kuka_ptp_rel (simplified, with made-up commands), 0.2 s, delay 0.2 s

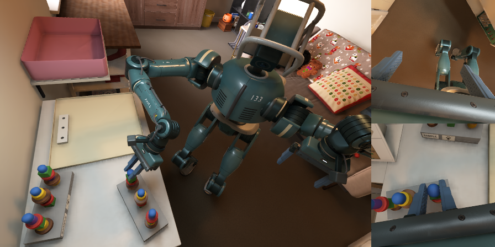R joints 98 31 -96 99 57 -85 -92, 584 -148 172, 61 -20 -77, -31 -95 0, 23. L joints 147 69 -108 120 -54 110 -125, 300 292 320, 0 0 -100, 0 -100 0, 110. Torso joints 294. Base. Camera 753 79 778, -60 -26 -76, -57 80 17

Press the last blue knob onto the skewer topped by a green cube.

R: PTP_REL {A1 -0.84, A2 -0.04, A3 -0.22, A4 -0.24, A5 -0.36, A6 0.60, A7 0.23}
R: GRIP(0.0)
